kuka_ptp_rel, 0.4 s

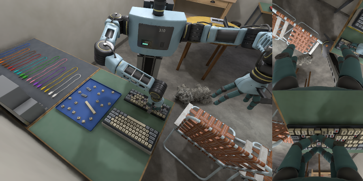R joints 87 5 -103 77 -75 75 1, 409 63 58, -24 10 -97, -37 -93 0, 0, tips 19 -7 131, 19 7 131, -19 6 131, -19 -6 131. L joints 119 58 -102 86 -76 103 -62, 497 341 298, 0 0 -100, 0 -100 0, 112, tips 19 66 131, 19 -66 131, -19 -66 131, -19 66 131. Torso joints 701. Base. Camera 834 -35 688, -64 -4 -77, -13 99 6

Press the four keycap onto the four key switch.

R: PTP_REL {A1 -1.19, A2 -0.41, A3 -0.67, A4 -0.94, A5 -0.71, A6 -0.90, A7 -0.52}
R: GRIP(0.3)
